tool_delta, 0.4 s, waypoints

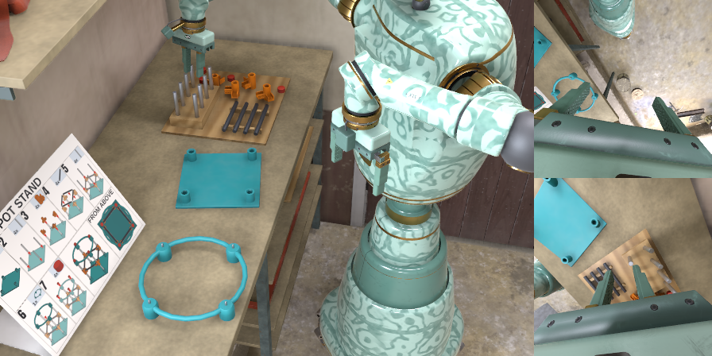R -240 1017 1621, -9 99 -11, -83 -1 56, 34. L 141 848 979, 0 100 0, 57 0 -82, 110. Base. Camera 1228, -2 66 75, 100 4 0

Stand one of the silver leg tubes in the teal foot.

R507554541493503551500 L500500500 B500500500
